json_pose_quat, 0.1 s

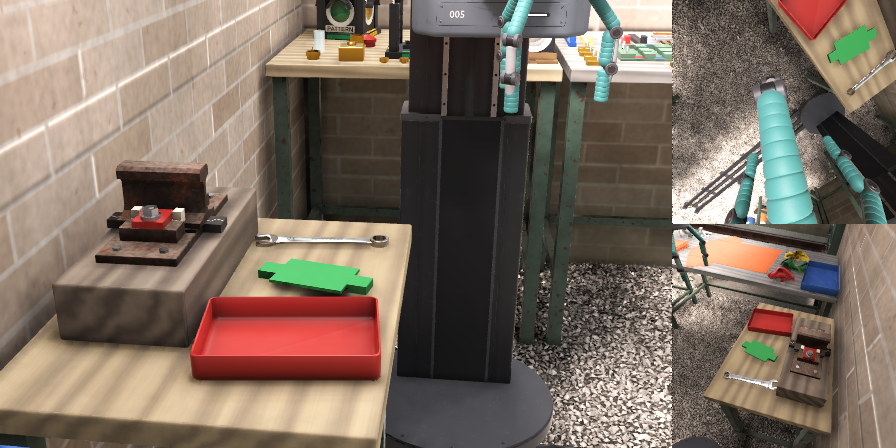R 587 77 289, 0 0 -100, 0 -100 0, 128. Base. Camera 1583 -22 521, -92 -14 -37, -14 99 -1
{"arm": {"position": [0.587, 0.077, 0.289], "rotation": [0.000, 1.000, 0.000, 0.000], "gripper": 0.128}, "base": [0.000, 0.000, 0.000]}

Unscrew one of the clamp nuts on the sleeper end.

{}
